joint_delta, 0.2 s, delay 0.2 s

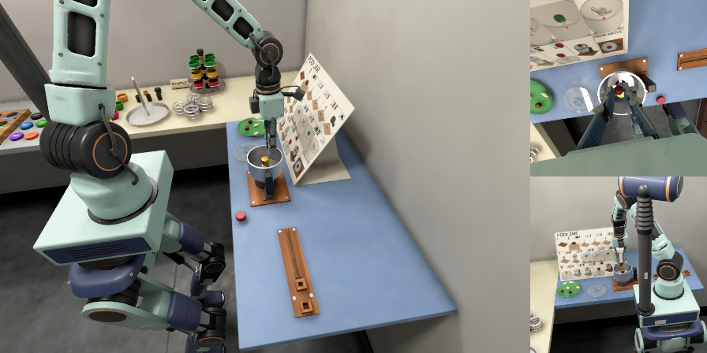R joints -64 28 -42 118 26 43 0, 398 197 957, 1 0 -100, 9 -100 0, 19. Torso joints 387. Base. Camera 320 -415 1435, 6 71 -70, 99 -14 -5

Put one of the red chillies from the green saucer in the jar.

R519521520504520477483499 B500500500
